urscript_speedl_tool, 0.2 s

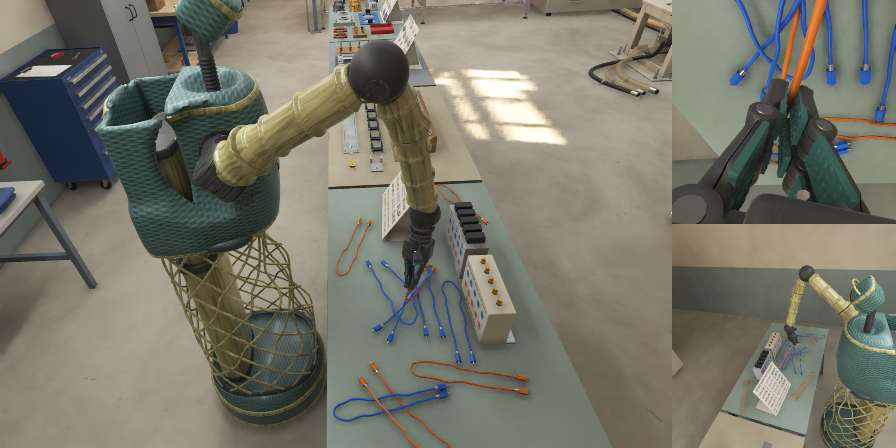R 186 974 867, -12 97 -23, 88 -1 -48, 5. Base. Camera 1141, -3 65 76, 100 5 0

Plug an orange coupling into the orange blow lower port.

speedl(in_tool([-0.063, 0.000, -0.199, 0.00, 0.00, 0.00]), a=5)
rq_move(254)
set_base([0.000, 0.000, 0.00])
